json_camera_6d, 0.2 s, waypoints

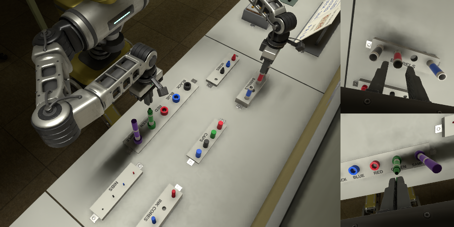R -75 -44 894, 0 54 84, -60 67 -44, 3. L 381 -187 1048, 0 55 84, -54 70 -46, 34. Base. Camera 906, 0 -54 -84
{"right": {"position": [-0.075, -0.044, 0.894], "rotation": [0.799, 0.507, -0.323, -0.602, 0.670, -0.435], "gripper": 0.003}, "left": {"position": [0.381, -0.187, 1.048], "rotation": [0.840, 0.455, -0.295, -0.542, 0.704, -0.460], "gripper": 0.034}, "base": [0.000, 0.000, 0.000]}

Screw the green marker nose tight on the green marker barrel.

{"right": {"position": [-0.073, -0.034, 0.910], "rotation": [0.791, 0.514, -0.333, -0.612, 0.661, -0.433], "gripper": 0.000}, "left": {"position": [0.380, -0.187, 1.047], "rotation": [0.838, 0.454, -0.303, -0.546, 0.703, -0.456], "gripper": 0.034}, "base": [0.000, 0.000, 0.000]}
